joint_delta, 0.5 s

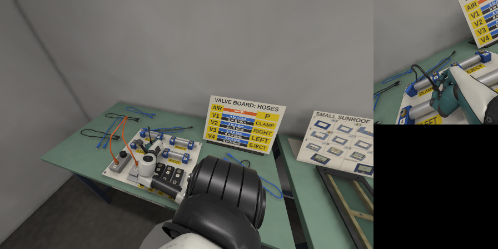R joints -4 13 97 -51 -68 148, 443 -448 74, 81 -33 -49, -38 -93 0, 1, tips 18 35 106, 18 58 107, 7 45 62, -10 43 55, -22 42 51. Torso joints 409. Base. Head -64 40. Camera 30 -81 661, 32 -68 -65, -90 -43 1

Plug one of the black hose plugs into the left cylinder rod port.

R511490479523489467499t503521487i505480486m500500500r500500500l500500500 B500500500
